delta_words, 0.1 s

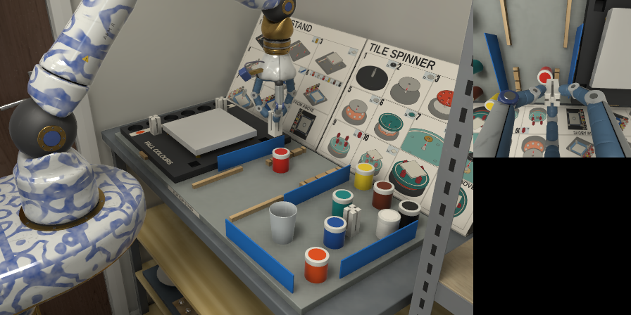R 77 480 1059, -2 100 -1, -11 1 99, 24, tips 0 -19 146, 18 10 146, -17 10 145. Base. Camera 644, -1 49 87, 100 3 0

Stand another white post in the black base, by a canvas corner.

R left 9 down 3 away 49 tipaway 0 close 15t500515492i481487489m517491491 B500500500
